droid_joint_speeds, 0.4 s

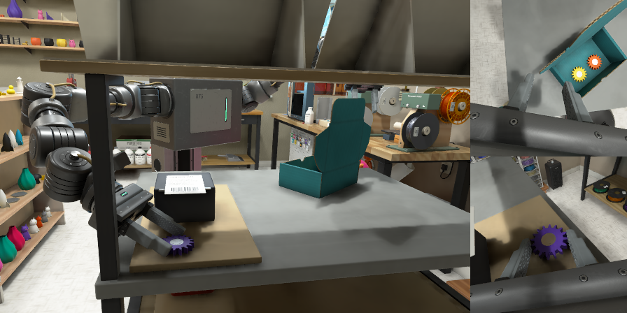R joints 95 69 -112 68 -13 34 -102, 676 -545 30, 73 50 -47, 58 -81 3, 55. L joints 128 23 -116 72 -57 35 -80, 677 167 226, 32 -38 -87, -77 -63 -1, 45. Torso joints 613. Base. Camera 1087 -805 289, -69 69 -23, 70 71 3

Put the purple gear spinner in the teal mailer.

[0.27, 0.35, -0.04, 0.23, -0.34, 0.02, -0.14, 0.59, 0.00, 0.00, 0.00, 0.01, 0.00, 0.00, 0.00, 0.59, 0.000, 0.000, 0.000, 0.000]
